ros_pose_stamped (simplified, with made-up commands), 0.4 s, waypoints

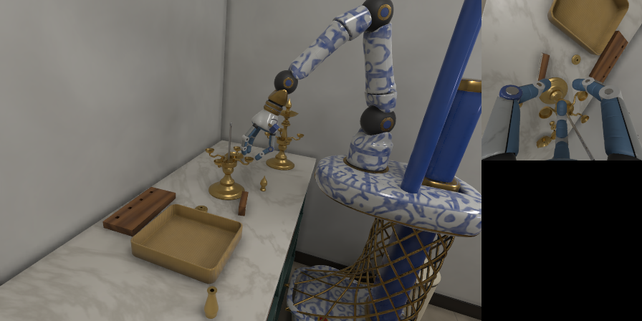R 445 224 232, 31 22 -93, 95 -2 31, 40, tips 0 -28 146, 24 14 146, -24 14 146. Base. Camera 203 1038 555, 30 -87 -39, -93 -35 7
pose: {position: {x: 0.4450, y: 0.2235, z: 0.2323}, orientation: {x: 0.690, y: 0.698, z: 0.189, w: 0.033}}
gripper: {position: 0.0396}
thumb: {thumb_x: 0.0000, thumb_y: -0.0281, thumb_z: 0.1465}
index: {index_x: 0.0240, index_y: 0.0140, index_z: 0.1464}
middle: {middle_x: -0.0239, middle_y: 0.0139, middle_z: 0.1464}
base: {forward: 0.0000, left: 0.0000, turn_left: 0.000}

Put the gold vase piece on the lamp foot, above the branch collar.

pose: {position: {x: 0.4234, y: 0.3767, z: 0.1858}, orientation: {x: 0.520, y: 0.829, z: 0.202, w: 0.036}}
gripper: {position: 0.0395}
thumb: {thumb_x: 0.0000, thumb_y: -0.0276, thumb_z: 0.1466}
index: {index_x: 0.0242, index_y: 0.0139, index_z: 0.1463}
middle: {middle_x: -0.0240, middle_y: 0.0139, middle_z: 0.1463}
base: {forward: 0.0000, left: -0.0001, turn_left: 0.000}
